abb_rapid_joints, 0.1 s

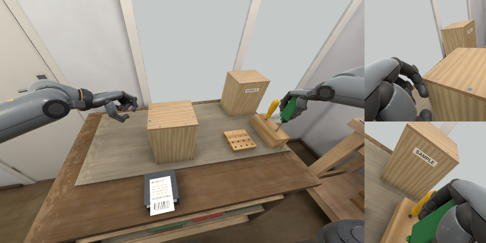R joints 40 119 -53 111 100 -35 20, 523 -527 209, 2 2 -100, 99 -11 1, 34, tips 3 20 121, 25 67 124, 6 74 124, -15 76 121. L joints 49 88 -41 127 101 -35 22, 540 125 253, -2 -46 -89, -82 52 -25, 8, tips 17 -30 107, 25 -64 109, 6 -44 75, -13 -40 66. Torso joints 634. Base. Head -8 43. Camera 133 -12 574, 73 -10 -68, -14 -99 0
T_ROB_R: MoveAbsJ [39.9,118.9,-53.5,110.6,100.0,-35.4,20.2], vmax, fine, tool0;
T_ROB_R: g_MoveTo 33.9;
T_ROB_R: Set_thumb [2.7,19.6,121.4];
T_ROB_R: Set_index [25.3,66.5,123.7];
T_ROB_R: Set_middle [5.6,73.6,124.0];
T_ROB_R: Set_ring [-15.2,76.4,121.2];
T_ROB_L: MoveAbsJ [48.6,87.9,-41.1,127.2,101.1,-35.3,21.9], vmax, fine, tool0;
T_ROB_L: g_MoveTo 7.6;
T_ROB_L: Set_thumb [17.2,-29.5,107.4];
T_ROB_L: Set_index [25.5,-63.6,108.8];
T_ROB_L: Set_middle [5.6,-43.7,74.5];
T_ROB_L: Set_ring [-13.1,-40.1,66.4];
Set_torso [634.0];
Set_base [0.0,0.0,0.0];
Set_head [-7.8,42.9];

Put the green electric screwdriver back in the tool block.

T_ROB_R: MoveAbsJ [38.1,118.1,-54.7,111.3,96.9,-32.4,22.3], vmax, fine, tool0;
T_ROB_R: g_MoveTo 18.8;
T_ROB_R: Set_thumb [13.7,66.6,102.4];
T_ROB_R: Set_index [23.4,43.9,114.7];
T_ROB_R: Set_middle [5.6,58.9,120.2];
T_ROB_R: Set_ring [-14.2,68.7,119.8];
T_ROB_L: MoveAbsJ [48.5,88.0,-41.0,127.3,101.2,-35.2,21.8], vmax, fine, tool0;
T_ROB_L: g_MoveTo 7.8;
T_ROB_L: Set_thumb [17.2,-28.8,107.9];
T_ROB_L: Set_index [25.5,-63.7,108.7];
T_ROB_L: Set_middle [5.6,-43.5,74.3];
T_ROB_L: Set_ring [-13.3,-40.4,65.8];
